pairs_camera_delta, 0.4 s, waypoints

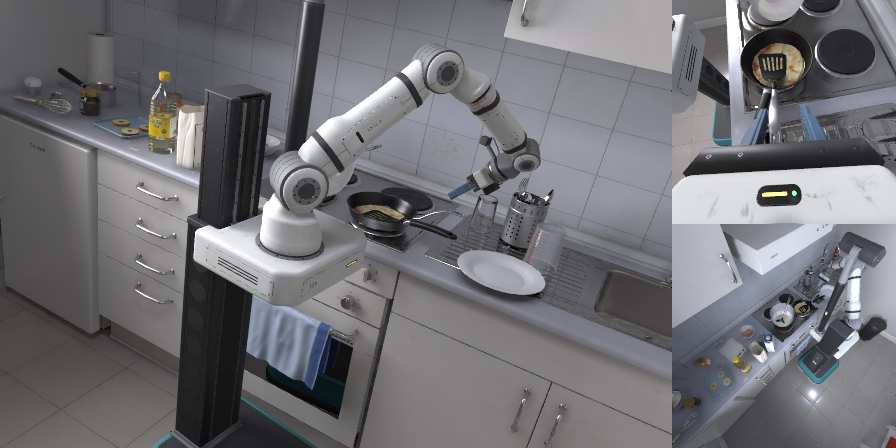R 341 -88 1726, -66 40 63, 58 -26 77, 46. Base. Camera 771, 16 -89 -42

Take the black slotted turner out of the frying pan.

position x=-39 y=+53 z=+17 rotation rx=-7.0 ry=+1.0 rz=-11.3 | base forward=+0 left=+0 turn_left=+0.0
